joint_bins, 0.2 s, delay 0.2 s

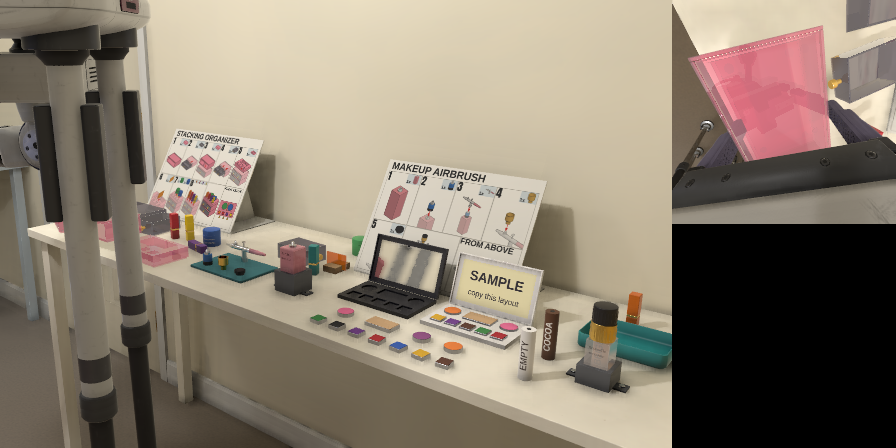R joints -68 82 95 113 98 73 89, 722 38 877, 18 -20 -96, 69 -68 27, 108. Torso joints 682. Base. Camera -1147 -452 1364, 96 -8 -27, -8 -100 1

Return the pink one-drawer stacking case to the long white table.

129 126 132 127 132 125 126 227 128 128 128 128
